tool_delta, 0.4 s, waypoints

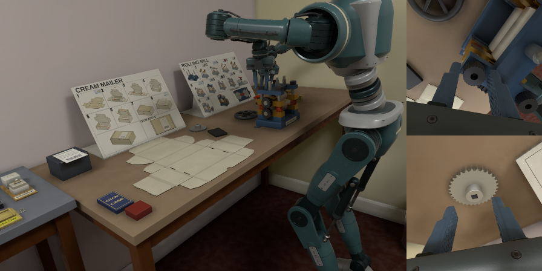R 334 397 1880, -11 91 40, -96 0 -27, 46. L 222 292 1364, 0 100 1, 92 0 -40, 35. Base. Camera 471, -4 34 94, 99 10 0

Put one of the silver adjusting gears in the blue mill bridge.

R500500507 L500500500500500500498 B500500500
